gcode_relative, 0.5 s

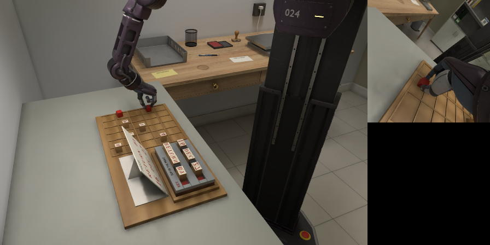R 158 -490 37, -1 0 -100, -82 57 0, 6, tips 13 25 105, 13 52 105, 6 36 60, -8 33 53, -18 33 48. Base. Camera 874 130 591, -70 -44 -56, -54 84 0

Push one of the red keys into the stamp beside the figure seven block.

G91 G1 X3.6 Y5.5 Z37.8 A0.0 B0.0 C0.0 S0.0
M100 (thumb) 0.1 2.3 -1.4
M100 (index) 1.3 -2.4 -1.3
M100 (middle) 0.1 0.2 -4.4
M100 (ring) 0.1 0.0 -2.6
M100 (little) -0.6 0.3 -2.1
